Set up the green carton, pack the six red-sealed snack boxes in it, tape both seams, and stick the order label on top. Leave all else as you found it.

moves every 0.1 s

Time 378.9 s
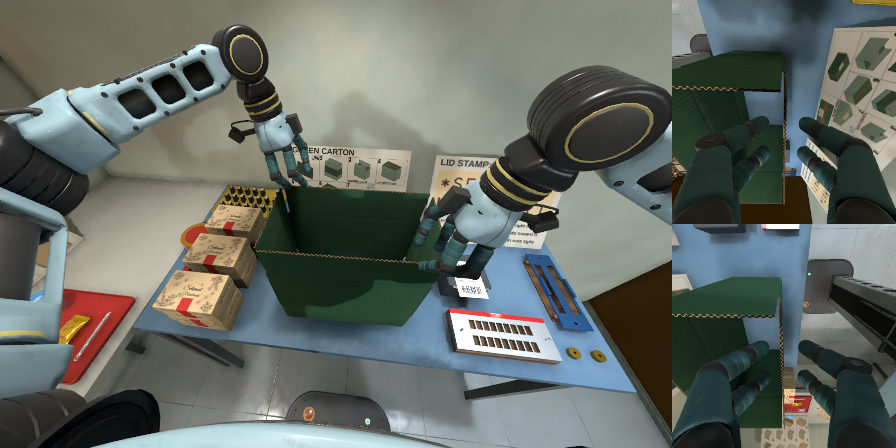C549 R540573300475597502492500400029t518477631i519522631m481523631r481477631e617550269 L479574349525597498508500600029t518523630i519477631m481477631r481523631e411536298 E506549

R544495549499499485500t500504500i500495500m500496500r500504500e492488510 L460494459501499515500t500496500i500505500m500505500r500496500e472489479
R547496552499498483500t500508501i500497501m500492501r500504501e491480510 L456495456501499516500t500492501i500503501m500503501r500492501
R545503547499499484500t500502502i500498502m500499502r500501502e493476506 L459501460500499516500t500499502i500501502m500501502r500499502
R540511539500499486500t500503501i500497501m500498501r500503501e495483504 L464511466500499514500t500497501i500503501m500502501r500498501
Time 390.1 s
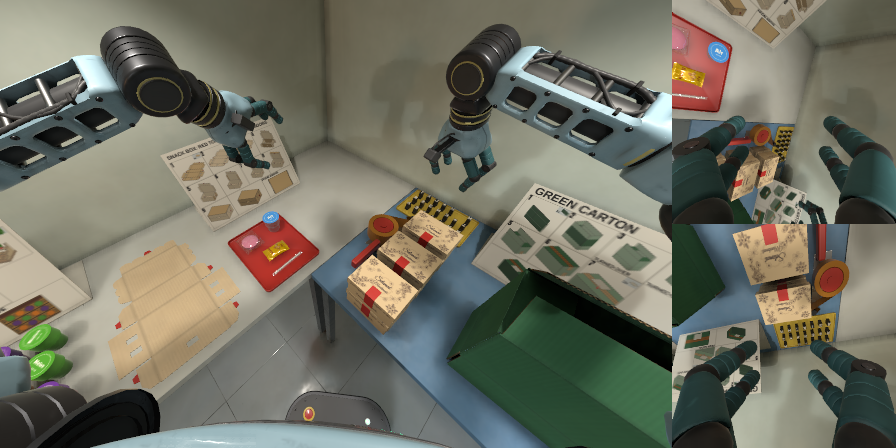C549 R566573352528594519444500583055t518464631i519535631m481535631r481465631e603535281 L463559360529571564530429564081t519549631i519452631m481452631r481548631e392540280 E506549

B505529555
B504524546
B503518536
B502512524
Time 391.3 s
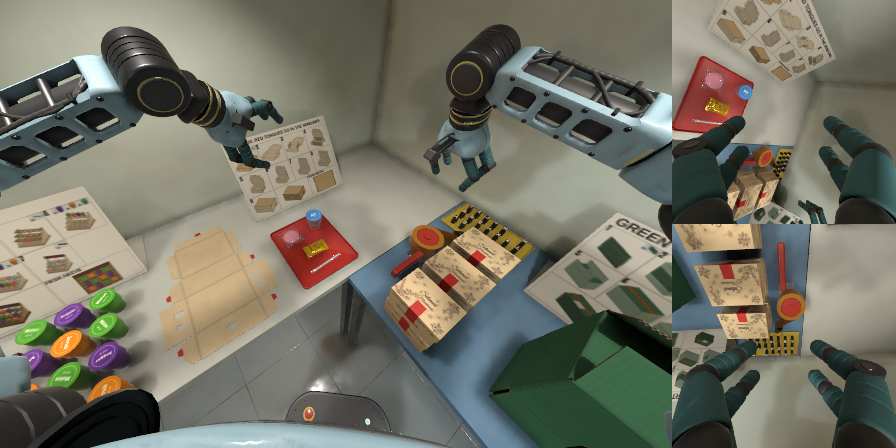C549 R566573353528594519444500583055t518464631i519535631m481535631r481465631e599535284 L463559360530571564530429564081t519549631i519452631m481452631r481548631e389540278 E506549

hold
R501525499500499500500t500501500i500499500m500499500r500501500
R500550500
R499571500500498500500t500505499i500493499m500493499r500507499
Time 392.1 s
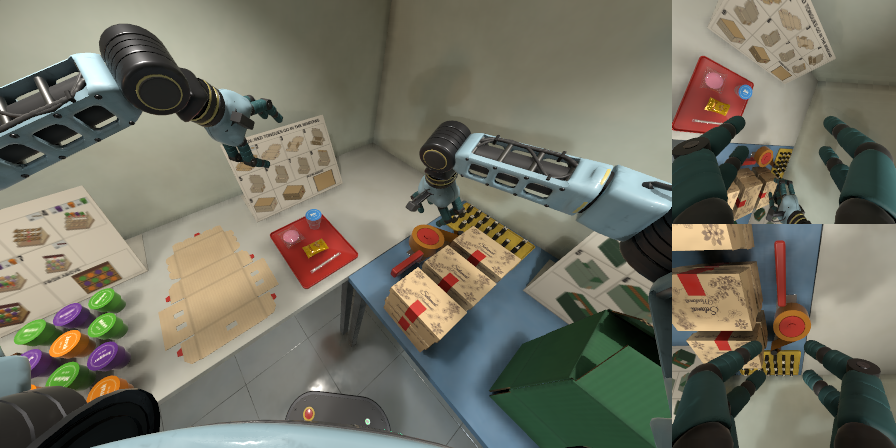C549 R565608353528594519442501581043t519469631i519529631m481529631r481471631e600547285 L463558360529571564530429564081t519549631i519452631m481452631r481548631e388539278 E506549

R499575499t500499500m500502500
R500572499501498501500m500501500
R500569498e491529503
R501565497501499500500e489525504
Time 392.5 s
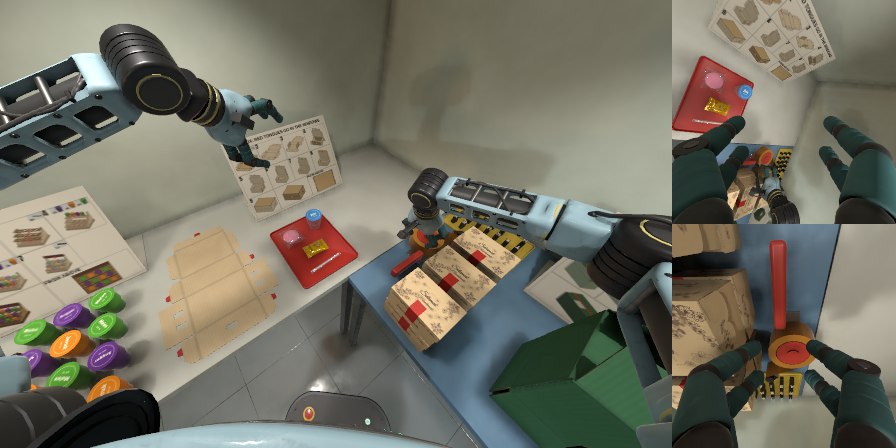C549 R565632353527594520440501580046t518469631i519531632m481531631r481470631e599558286 L463559360529571564530429564081t519549631i519452631m481452631r481548631e388540278 E506549

R501561497e488525503
R501556497
R501549498
R501542498
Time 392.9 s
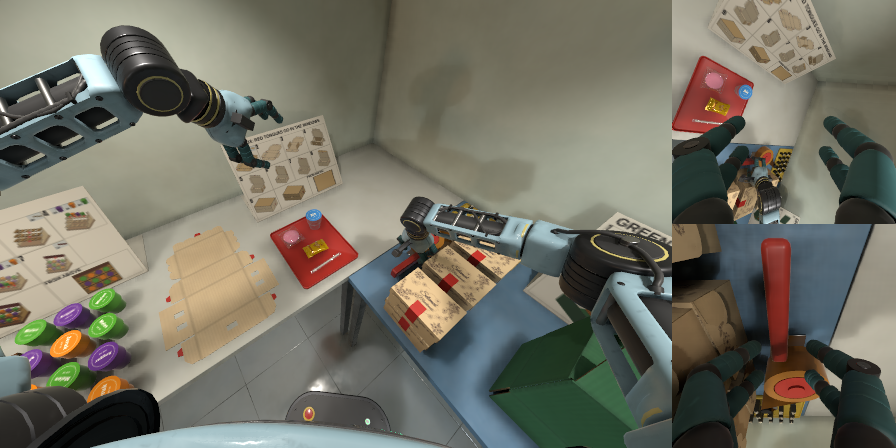C549 R565650353528594520440501580046t518469631i519531632m481531631r481470631e595567287 L463559360529571564530429564081t519549631i519452631m481452631r481548631e389539278 E506549

R501534498
R501522498t500500501
R501511498t500505501i500493500m500494500r500506501
Rt500502500i500496499m500496499r500503500
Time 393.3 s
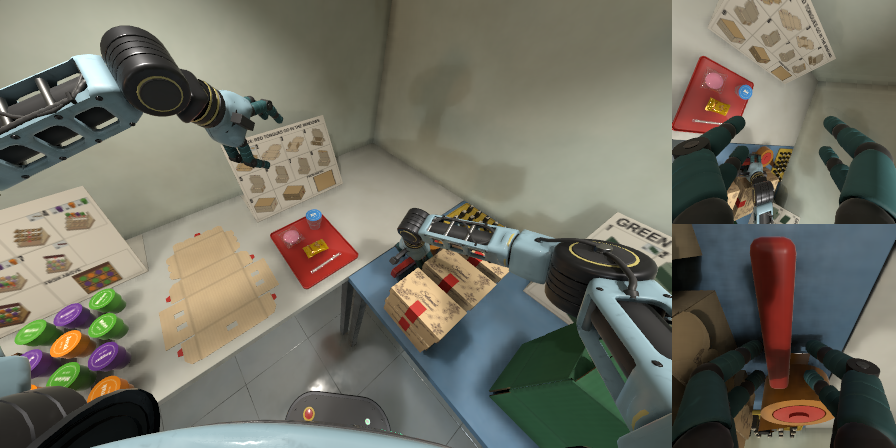C549 R565658353528594520440501580042t518471632i519529632m481529631r481471631e592571287 L463559360530571564530429564081t519549631i519452631m481452631r481548631e389539278 E506549

Rt500510498i500484496m500485497r500515497
Rt500518494i500473490m500473491r500527491
Rt500523491i500466485m500466485r500534485
Rt500518493i500474488m500474488r500527487
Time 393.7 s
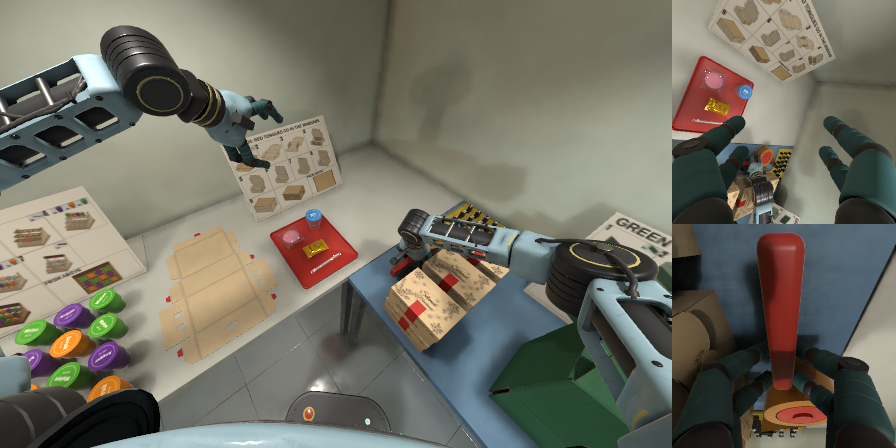C549 R565658353527594520440500580016t518483628i519515628m481515628r481483629e592571287 L463559360530571564530429564081t519549631i519452631m481452631r481548631e388540278 E506549

Rt500512496i500480491m500480491r500523489
Ri500480491
Rt500512495i500478490m500479490r500525488
Rt500513495i500477489m500478489
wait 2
R500489496501500498500
R498477494503500497500
R496459493503500497500
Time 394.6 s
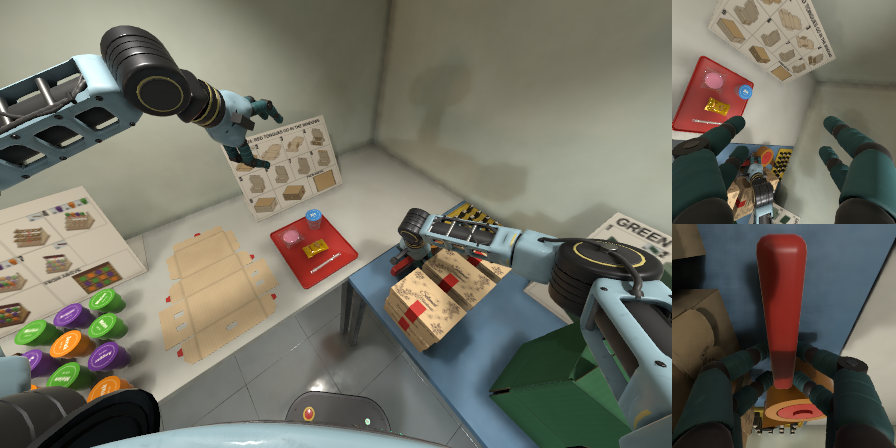C549 R565655352528594521440500580016t518483628i519515628m481515629r481483629e593570286 L463559360530571564530429564081t519549631i519452631m481452631r481548631e388539278 E506549

R494445494e512473500
R493432496m500476487r500525487e511467501
R492426498501500498500
R492424499502498497500
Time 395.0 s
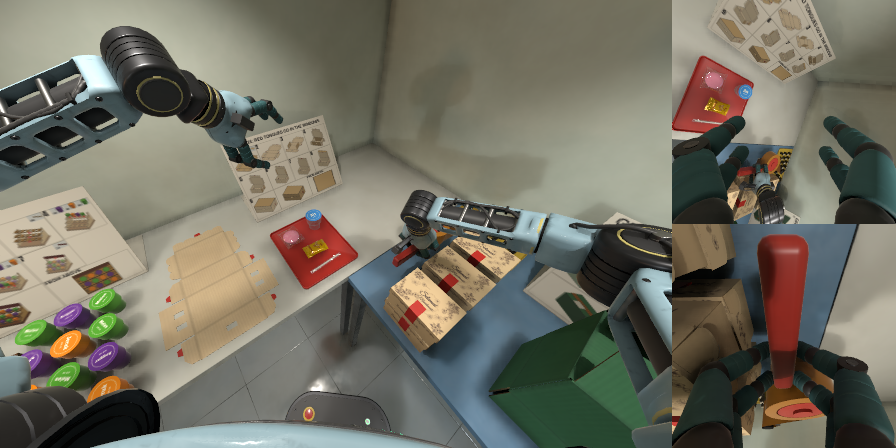C549 R563636351529593523440500580016t518483628i519515628m481515629r481483629e598561286 L463559360530571564530429564081t519549631i519452631m481452631r481548631e388540278 E506549

R493423500505496496500
R495423500509492493500
R497423501513489491500e510467493
R499424502517485488500e510466491
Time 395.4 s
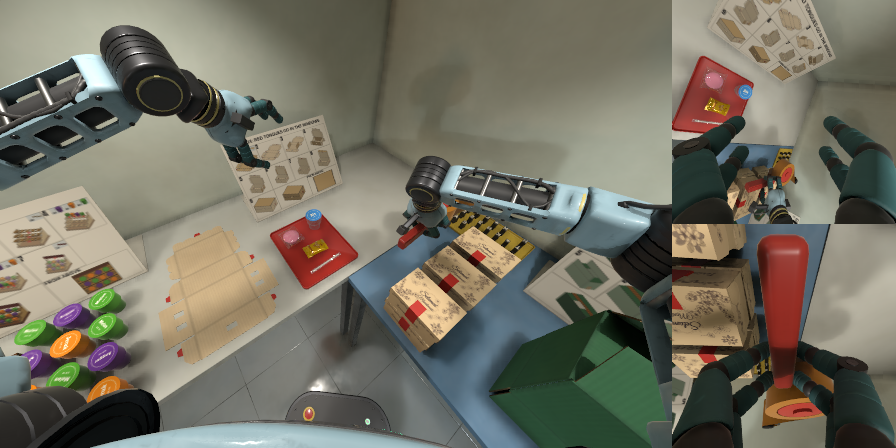C549 R561612351532589532434497575016t518483628i519515628m481515629r481483629e602551284 L463559360530571564530429564081t519549631i519452631m481452631r481548631e388540278 E506549

R502425503520482486500
R503426503522479484500
R504426504524478483500
R505426504525478483500
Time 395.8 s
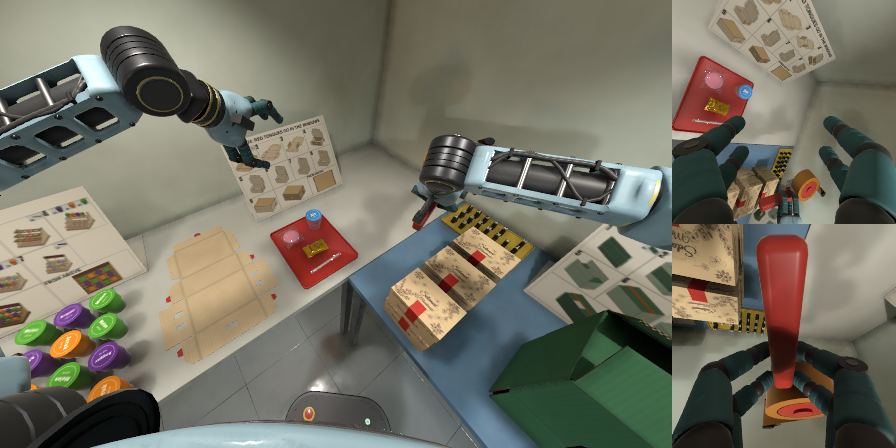C549 R562587354535573559418493557016t518483628i519515628m481515629r481483629e607541279 L463559360530571564530429564081t519549631i519452631m481452631r481548631e388540278 E506549

R505427504525478483500e518479475
R505427503525478483500
R504431503524479484500
R503450501517485488500
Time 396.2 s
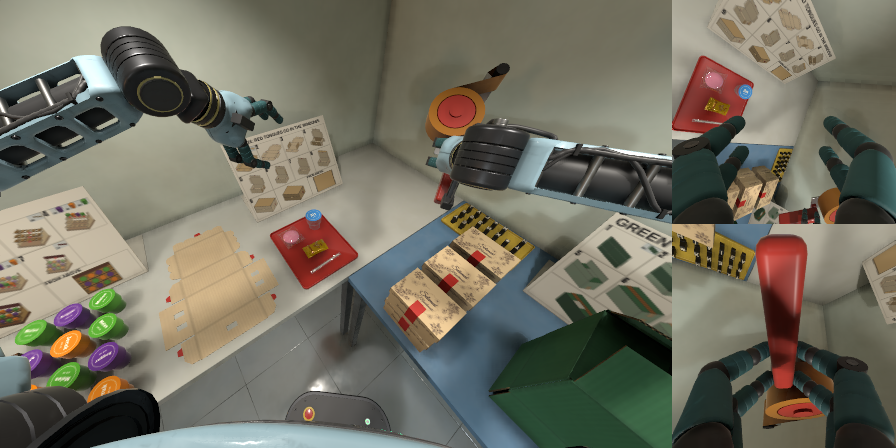C549 R563563356527548584406497533016t518483628i519515628m481515629r481483629e614535270 L463559360530571564530429564081t519549631i519452631m481452631r481548631e388540278 E506549

R502472500
hold
hold
R500498499502500500500
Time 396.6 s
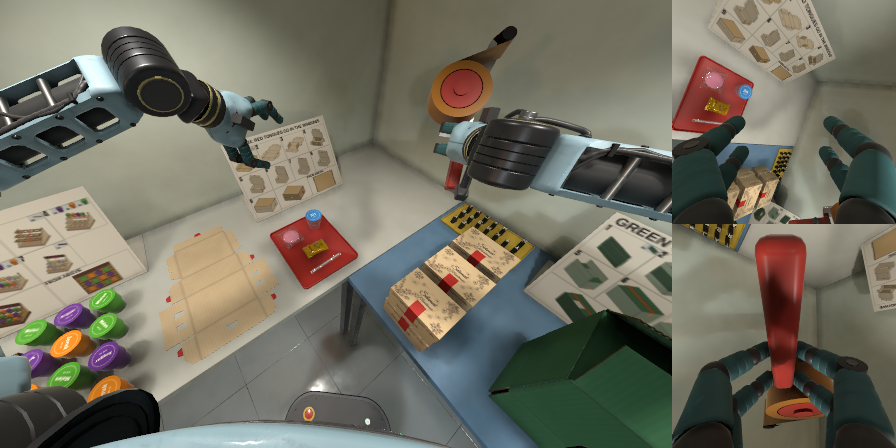C549 R564557357524540589403500526016t518483628i519515628m481515629r481483629e616535267 L463559360529571564530429564081t519549631i519452631m481452631r481548631e388540278 E506549

hold
hold
hold
B498500497
